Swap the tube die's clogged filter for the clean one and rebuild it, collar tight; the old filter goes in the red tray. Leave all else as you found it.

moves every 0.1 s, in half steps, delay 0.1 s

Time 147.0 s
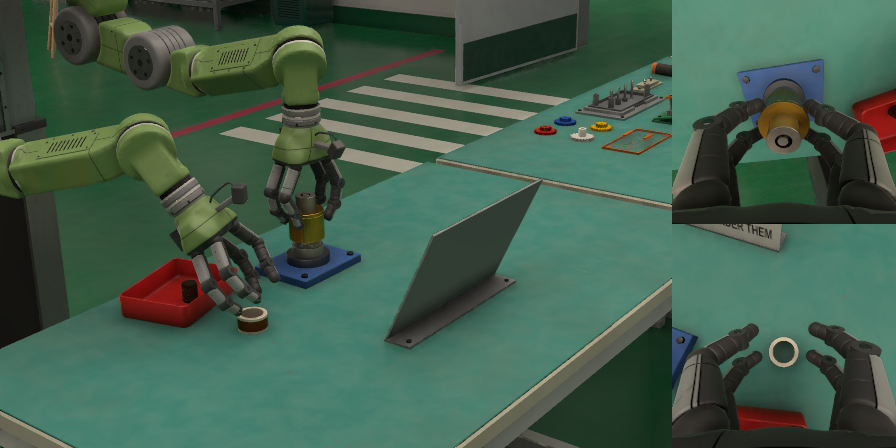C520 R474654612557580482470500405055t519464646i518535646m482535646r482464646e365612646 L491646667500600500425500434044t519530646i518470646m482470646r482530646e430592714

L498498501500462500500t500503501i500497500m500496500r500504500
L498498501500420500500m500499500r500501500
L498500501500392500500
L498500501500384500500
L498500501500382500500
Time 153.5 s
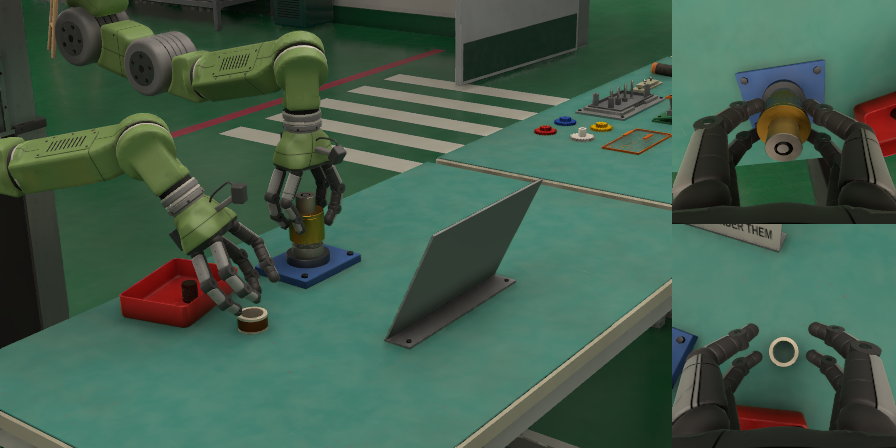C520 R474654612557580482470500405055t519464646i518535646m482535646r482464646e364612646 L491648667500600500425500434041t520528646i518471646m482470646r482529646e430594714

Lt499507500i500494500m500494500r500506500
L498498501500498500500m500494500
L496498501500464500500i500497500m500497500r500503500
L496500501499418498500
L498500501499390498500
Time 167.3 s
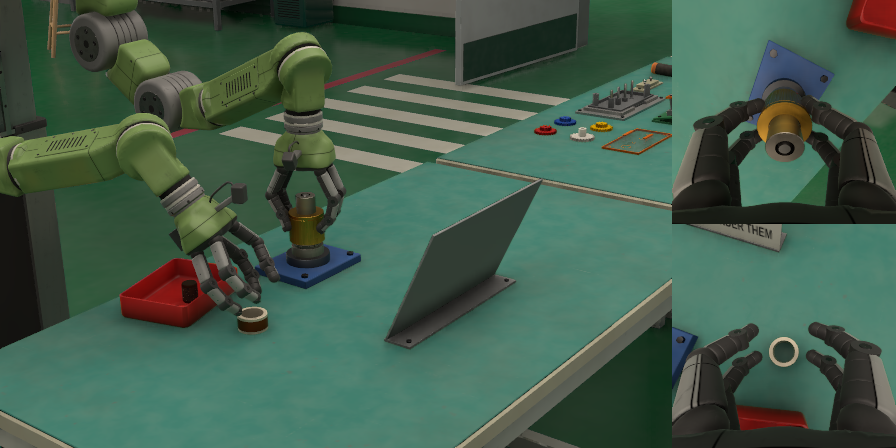C520 R473654612557580482470500405055t519464646i518535646m482535646r482464646e364611646 L491649667500600500404499528039t524526646i518471646m482475646r482526646e433611712

R498498501 L495500497500492500500t499502500i500499500m500499500r500501500e500496500
Lt499502500i500499500m500498500r500502500e498498501
L497498497500498500500t498509500i500492500m500490500r500510500
L497494499t497515500i500487500m500484500r500516500
L497478499t497511500i500489500m500484499r500513500
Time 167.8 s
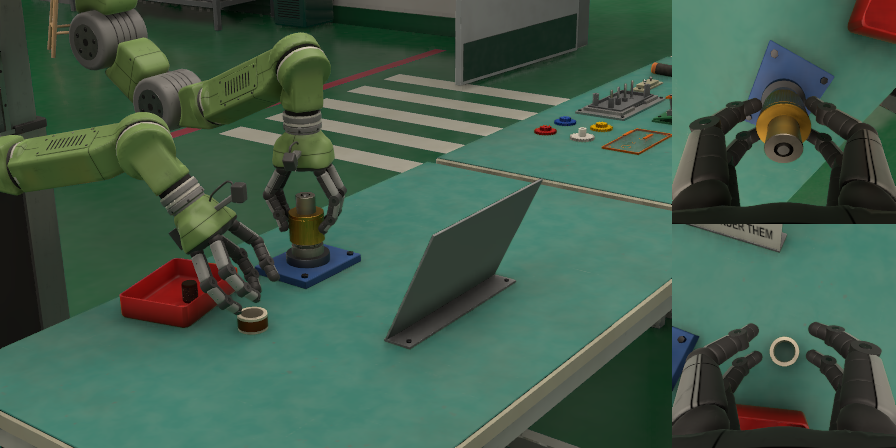C520 R473654612557580482470500405055t519464646i518535646m482535646r482464646e364611646 L491649667500600501403500524051t522533646i518465646m482468646r482532646e433610712

L498460501t498504500i500496500m500493500r500506500
L501440502i500501500m500499500
L502428508499498498500t499499501m500502501r500499501
L514428517498496494500
L532444534497492490500r500499500
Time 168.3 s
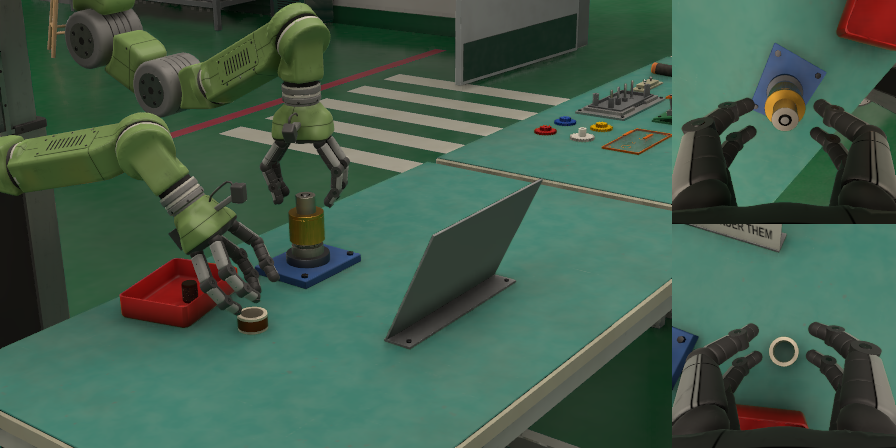C520 R473654612557580482470500405055t519464646i518535646m482535646r482464646e364611646 L491636668501600500403501523065t519540646i518459646m482458647r482541647e434603711

Re502502499 L552464550493486485500m500501500e506486519
L570480565491482480500
L579488573492480475500
L581490579491478473500
L580488577491478473500
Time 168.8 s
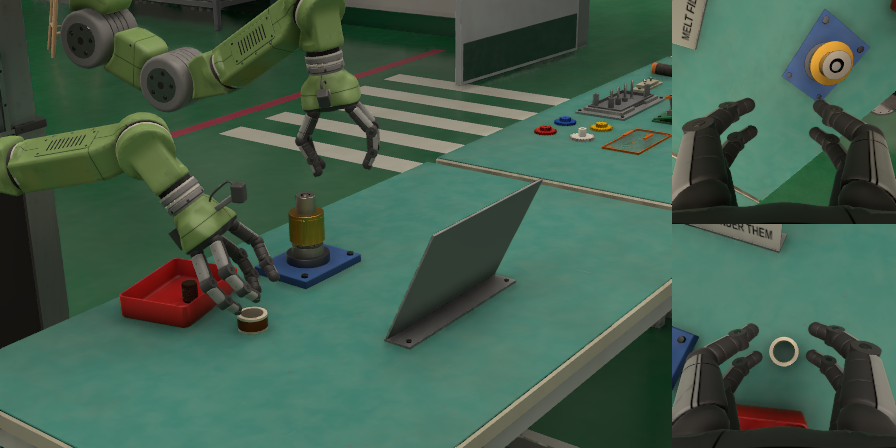C520 R473654612557580482470500405055t519464646i518535646m482535646r482464646e364611646 L508629682517598495402517509064t519540647i518460646m482459647r482540646e436602716

L579490575491478473500
L579490575491478473500
L580490577491478473500
L576490572492480475500
L567492562493482479500
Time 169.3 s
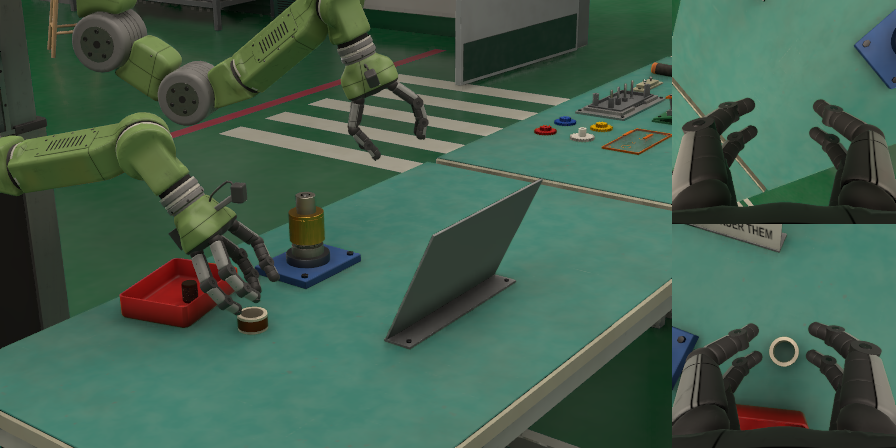C520 R473654612557580482470500405055t519464646i518535646m482535646r482464646e364611646 L530627702539592492408538488064t519540647i518460646m482459647r482540646e441609722

L549494547494486483500
L528494529496492489500
L513496513
hold
hold
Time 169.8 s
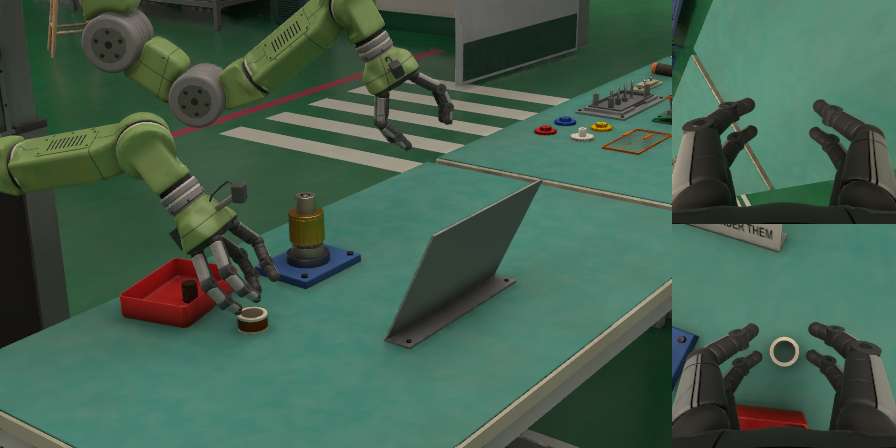C520 R473654612557580482470500405055t519464646i518535646m482535646r482464646e364611646 L540625711549587493414546479064t519540647i518460646m482459647r482540646e444611725

hold
hold
hold
L497496497
hold
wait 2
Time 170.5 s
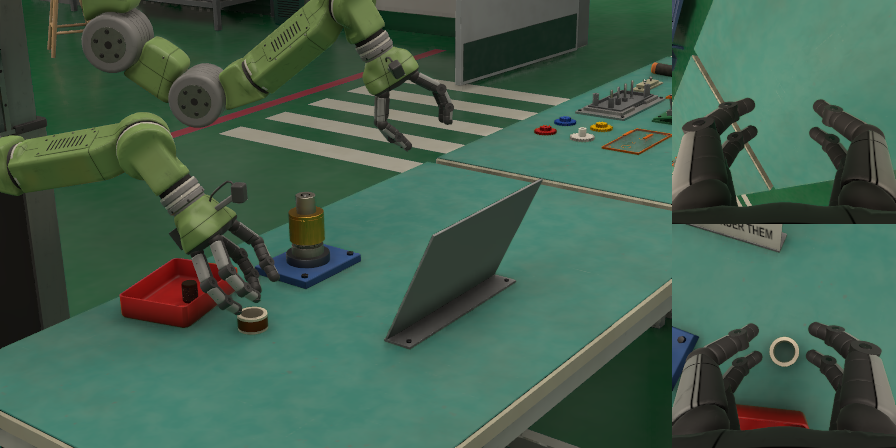C520 R473654612557580482470500405055t519464646i518535646m482535646r482464646e364611646 L540625710549587493414547479064t519540647i518460646m482459647r482540646e444611725

R500506500
R504514499t500503500i500498500m500497500r500503500
R506524498t500508500i500492500m500492500r500508500
R506530498502500499500t500503500i500496500m500495500r500505500
R503528497t500514497i500479495m500479495r500521495
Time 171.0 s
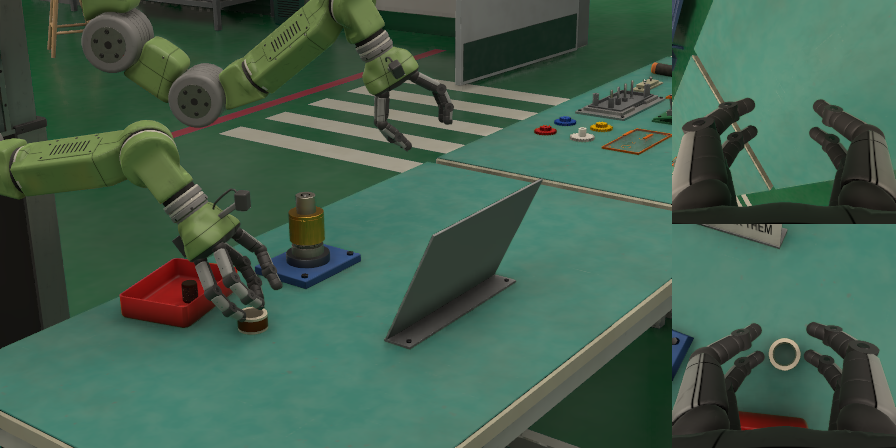C520 R475658612557580482470500405046t519469647i518531646m482531647r482469647e365612646 L540625710549587493414547479064t519540647i518460646m482459647r482540646e444611725

R499520498t500504500i500497500m500497500r500503500
Rt500503501i500498502m500502501r500498501
R496510501t500507498i500490498m500483496r500517496
Rt500519492i500472488m500467487r500533487
Rt500519492i500472487m500466486r500534486
